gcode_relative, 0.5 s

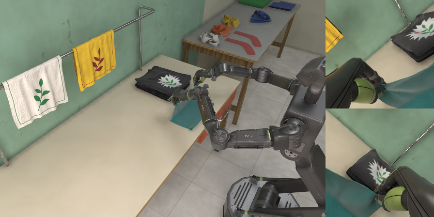R 689 -116 944, 30 3 -95, 95 11 30, 0, tips 14 46 123, 22 52 126, 5 50 127, -13 47 122, -28 49 109. L 691 133 948, 31 -3 -95, -95 9 -31, 0, tips 15 -45 123, 22 -52 126, 5 -48 126, -12 -47 121, -28 -88 110. Base. Camera 75 1299 1968, 41 -66 -63, -84 -55 3

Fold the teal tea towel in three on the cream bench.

T1 G91 G1 X-37.5 Y0.0 Z-36.7 A1.0 B-8.8 C-0.1 S0.0
T2 G91 G1 X-36.8 Y-0.5 Z-36.8 A-0.8 B-9.0 C0.2 S0.0
